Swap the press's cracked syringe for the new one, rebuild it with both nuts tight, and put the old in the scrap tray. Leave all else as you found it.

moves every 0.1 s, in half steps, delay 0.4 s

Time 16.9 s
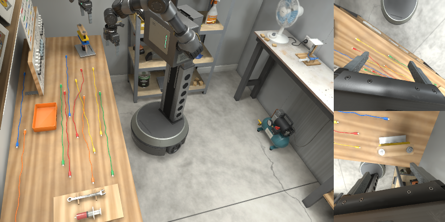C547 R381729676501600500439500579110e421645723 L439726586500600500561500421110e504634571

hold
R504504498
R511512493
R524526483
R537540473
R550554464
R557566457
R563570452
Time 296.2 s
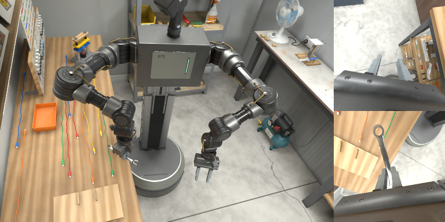C547 R481752415501600500556500583013e427659430 L573770397494588453401500512043e627676448

hold
B499500500
B493500497
B480500493
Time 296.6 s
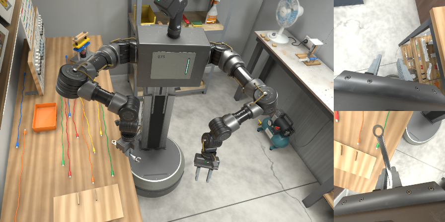C547 R483751416500600500559500581013e429658430 L573770397494588454401500512043e627676448

B466500487
B453501483
B443501478
L495492513 B438501477
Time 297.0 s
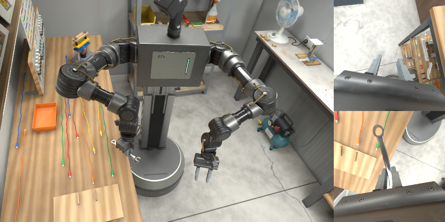C547 R482751417500600500559500580013e428658431 L572770398494589454401500512043e627676448

B436501477
B436501476
B442501478
B450501481
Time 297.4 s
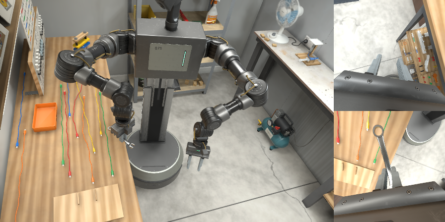C547 R472750444500600500564500577013e419658461 L560769420491588454402500518043e618676466

L502500500 B462501486
B475500492
B489500497
B498500496
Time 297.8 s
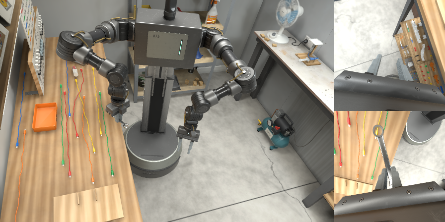C547 R463750472500600500569500573013e411658492 L550770441488588454403500524043e610677484

B501500490
R500502496 B501500482
B500500475
L495494505 B499500468
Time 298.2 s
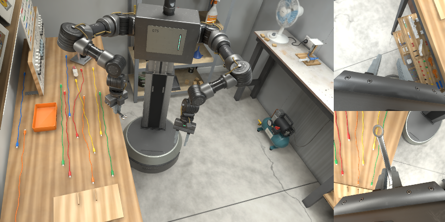C547 R461750479500600500570500571013e409658500 L548769448488588455403500526043e608676489

R497498504 B499500462
B500500455
L500502498 B500500449
B499500443
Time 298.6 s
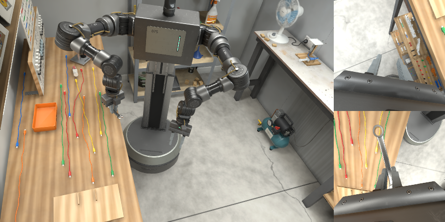C547 R455751482500600500574500568013e405658505 L539770446485588456405500531043e604677485

B499500439
R499498506 B499500433
B499500429
L500500500 B499500424
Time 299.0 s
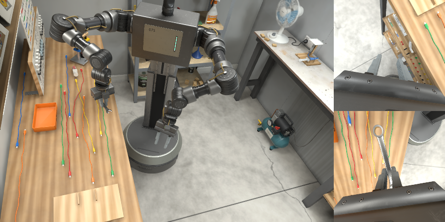C547 R437751493500600500583500555013e391658525 L515770444479588459411500545043e584676473

L498500500 B499500421
B498500417
B498500416
R500498504 B499500413
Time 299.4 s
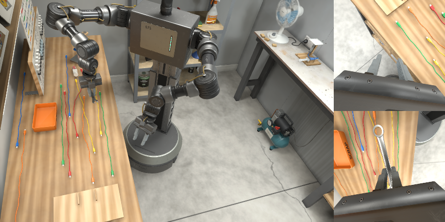C547 R420751510500600500592500540013e382658545 L489770448472588463420500560043e564676465

B499500411
R500500500500502500500 B499500410
B498500409
B499500410
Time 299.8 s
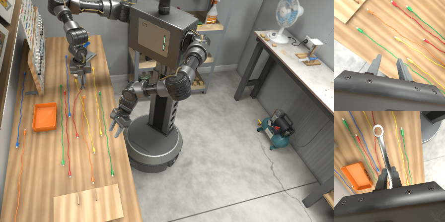C547 R400751540500600500599500514013e372658588 L449770462463588472439500579043e523676459

B499500411
B499500412
B498500414
B498500418
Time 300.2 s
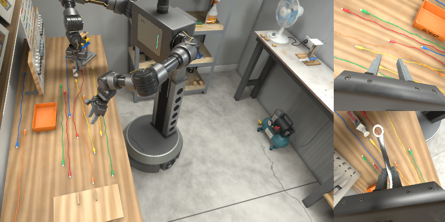C547 R389751573500600500599500488013e375658627 L417770485457588482461500592043e488677463

B499500420
B499500424
B499500428
B499500433
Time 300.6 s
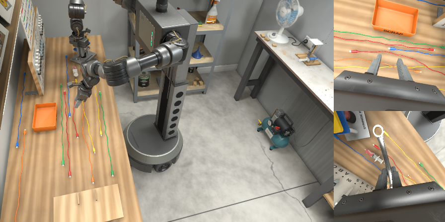C547 R387751606500600500593500464013e386658662 L393770514454588493485500599043e456676475

B499500438
R502498498 L502500498 B499500444
B499500449
R500498498 B499500455
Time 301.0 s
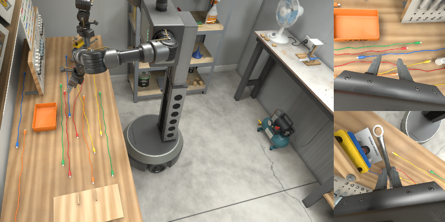C547 R392751634500600500584500445013e402658688 L378770542453588503506500600043e431676491

B499500461
R500498498 L502500498 B500500469
R500498498500498500500 B500500475
B500500483
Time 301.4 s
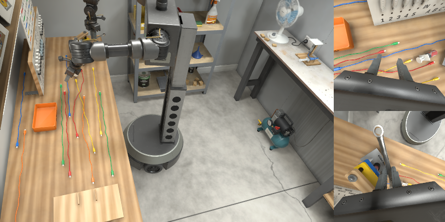C547 R398751650500600500575500434013e414658702 L372770562454588509519500598043e419677502

R500500496 L500500496 B499500489
hold
hold
hold
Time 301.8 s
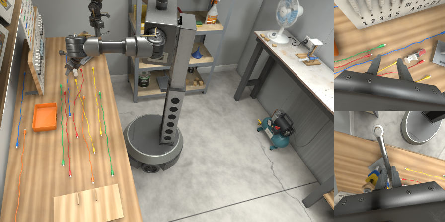C547 R402751661500600500570500429013e424658711 L369770575455588513528500596043e411677512

hold
hold
hold
R497490506 L505502509504506502507
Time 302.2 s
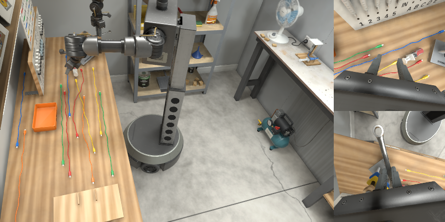C547 R403751662500600500569500428013e427658713 L369770577455588514529500596043e409677514

R490480517500498500500 L511504523508512501500
R476464535e520462512 L519510544514524502500
R466454550500496500500e526452515 L526516565521534506500
R454456566500496500500e526462519 L535522586529540511500
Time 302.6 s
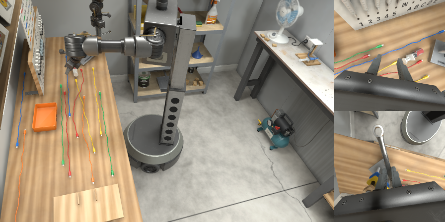C547 R403750662500600500569500428013e427658713 L369770577455588515530499595043e409677514

R452470572500496500500 L540522598534542514500
R459490561500496500500 L543522604535538520500
R471506544 L541522604535532526500
R485520522 L538522602534522530500e516598516
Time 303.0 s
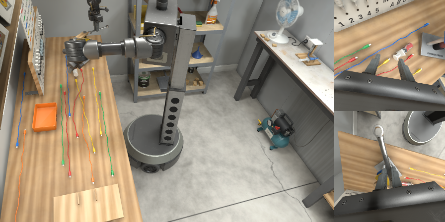C547 R396742672500600500571500430013e431650717 L374773590457583536550488586050e410684510

R495524507 L536520598530512533500
R500516500 L536522598526504533500
L534522597522496534500
R502500500 L524524596516486532500
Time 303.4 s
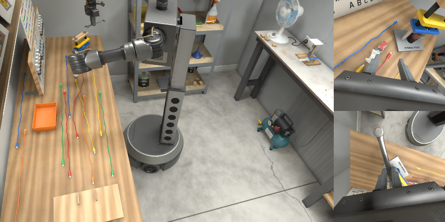C547 R390742681500600499572499431013e433651719 L381777608457567561569481570050e412697509

L513526593508480529500e536588613
L494524581501478524500
L476520565498476520500
L471514542498480514500
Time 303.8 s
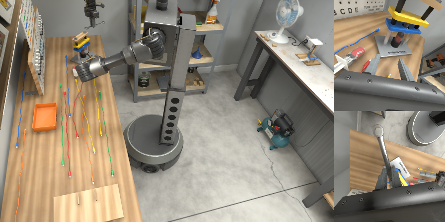C547 R389745681500600500572500431013e432653719 L388783631443543570573488567050e418723524

L479508525497488508500
L487504510498494504500
hold
hold
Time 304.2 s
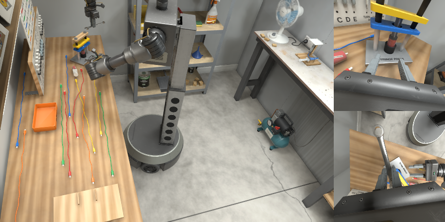C547 R390745682500600500572500431013e432653719 L384787644428535560563498577050e424734544

hold
hold
hold
L493500507
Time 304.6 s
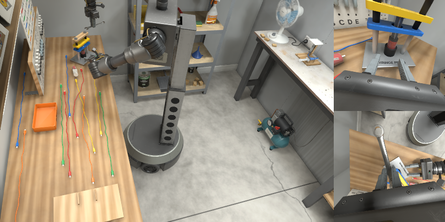C547 R390745681500600500572500431013e432653719 L383788646426534558561500579050e425735547

L484502514
L469506524
L460508533
L460508533498500500500
L467506528
R502506496 L474502519
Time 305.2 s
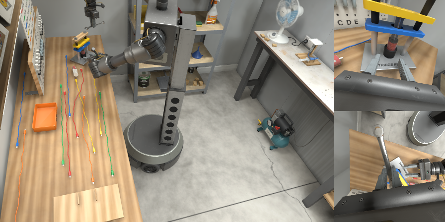C547 R390745681500600500572500431013e432653719 L379788648426534558561500579050e426735550

R501514490502502500500 L483500512500500498475
R501518488 L491498505
R497514490 L496500502500500500500
R497508494 L498502500
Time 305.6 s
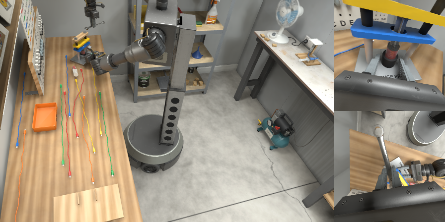C547 R390745681500600500572500431013e432653719 L372790654426534558561500579050e427735557

R498502496 L498506500
R496500497 L498510500
R494500497 L498514500
R492500497
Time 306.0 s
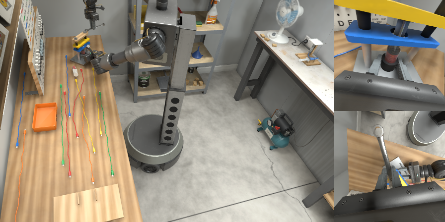C547 R389748680500600501571500430013e430655718 L371790655426535558561500579040e427735558

R490500497
hold
R494502497
R495502495
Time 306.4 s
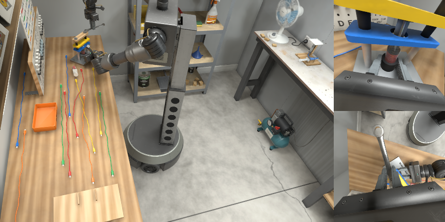C547 R389748680500600501571501430013e430655717 L371790655426535558561500579040e428735558

R497502492
hold
hold
hold
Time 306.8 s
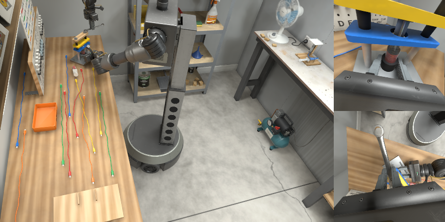C547 R388748679500600501572500430013e429655716 L371790655426534558561500579040e428735558

R498502496
R495502493
R495504493
R497504494498500500500
R501504494498508500500
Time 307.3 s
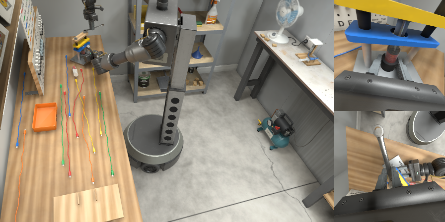C547 R388748678500600501571501430013e429655716 L371790655426534558561500579040e428735558

R505504491498518500500
R509502489500524498500
R508502487500528498500
R508502485500530498500
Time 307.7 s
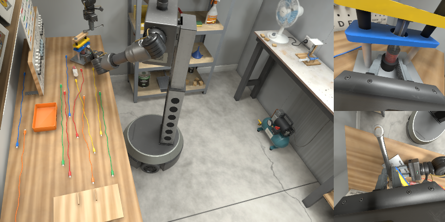C547 R388749677499600500569501428013e429656715 L371790655426534558561500579040e428735558

R508504483498534500500
R508504483498536500500
R508504481498538500500
R508502479498540498500e495500493
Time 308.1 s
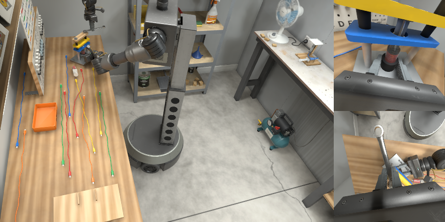C547 R389748675500600501555501417013e428656715 L371790655426534558561500579040e428735558

R505502477498540498500
R505502477498542498500
R503504475498544500500
R501504474498546500500e492500487
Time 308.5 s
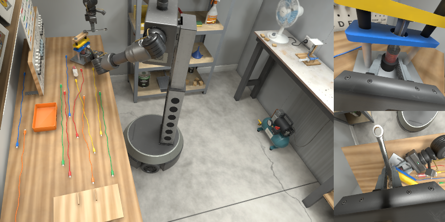C547 R391748671499600501532501405013e428657714 L371790655426533558561500579040e428735558

R499504474498546500500e491488479
R497504474498546498500e491490479
R495504472498548500500
R493504473498548500500
